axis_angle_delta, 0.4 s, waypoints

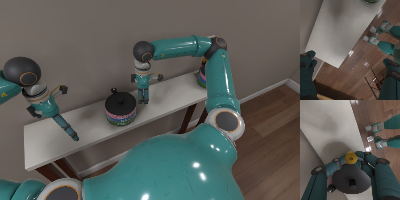R 405 -114 106, 0 0 -100, -94 33 -1, 18, tips 0 -17 144, 12 21 146, -12 15 146. L 373 227 151, 0 1 -100, -87 -50 0, 126, tips 0 88 137, 12 -87 138, -12 -87 138. Base. Camera -36 116 651, 56 -35 -75, -47 -88 6

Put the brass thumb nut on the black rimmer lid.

right position: 6.8 7.6 3.3; rotation: 0.04 0.10 -0.99 1.9; gripper: 0.3; thumb: 0.0 2.0 -0.9; index: 0.0 -1.8 -0.6; middle: 0.0 -1.5 -0.7
left position: 0.1 0.0 -0.1; thumb: 0.0 0.0 0.0; index: 0.0 0.0 0.0; middle: 0.0 0.0 0.0
